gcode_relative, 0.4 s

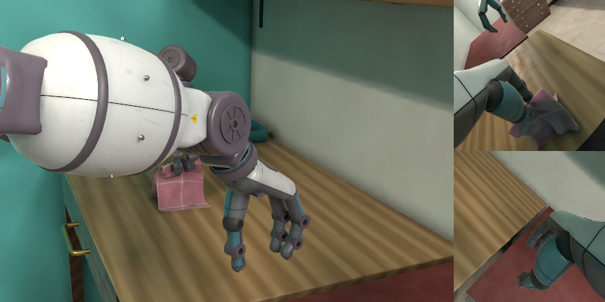R 578 -438 138, -1 0 -100, 94 35 -1, 62, tips 21 17 154, 30 99 155, 6 99 154. L 581 97 96, 1 1 -100, 2 100 1, 0, tips 21 -50 154, 30 -67 155, 4 -59 154. Base. Camera 288 -1158 543, 30 91 -30, 95 -31 1

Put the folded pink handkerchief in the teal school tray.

T1 G91 G1 X0.0 Y0.0 Z0.0 A0.0 B0.0 C0.0 S61.7
T2 G91 G1 X0.1 Y0.5 Z6.1 A0.0 B-0.5 C1.5 S0.0
